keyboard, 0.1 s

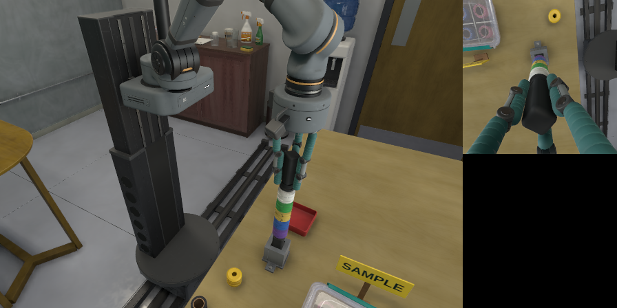R 127 378 461, 0 100 0, -100 0 -7, 33. Camera 654, 0 57 82, 100 0 0

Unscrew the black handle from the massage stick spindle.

> z17
